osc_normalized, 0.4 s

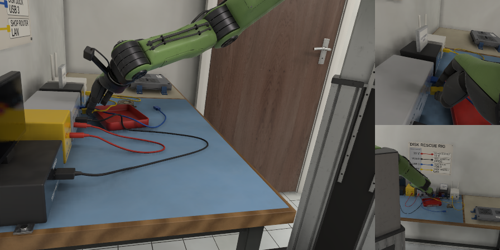R 328 -675 41, 27 -42 -87, -74 -67 9, 0, tips 9 41 121, 15 62 125, 6 45 63, -11 44 56. Base. Camera 814 -99 268, -83 -45 -33, -51 86 10

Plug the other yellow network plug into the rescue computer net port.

[0.012, 0.013, 0.003, 0.008, -0.011, -0.039, 1.00, 0.005, -0.005, 0.006, 0.000, 0.000, 0.000, 0.001, 0.006, -0.006, 0.000, 0.000, 0.000, 0.000, 0.000, 0.000]
